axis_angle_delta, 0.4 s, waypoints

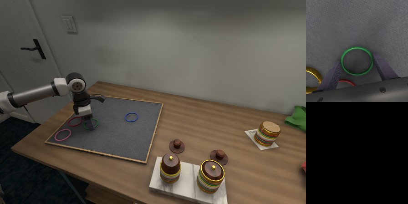R 672 141 21, 0 0 -100, -72 -69 0, 68. Base. Camera 285 -335 538, 75 29 -60, 34 -94 -2

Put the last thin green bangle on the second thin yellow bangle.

position: -1.1 -3.8 4.2; rotation: 0.99 -0.09 0.08 0.1; gripper: 6.0
base: 0.0 0.0 0.0
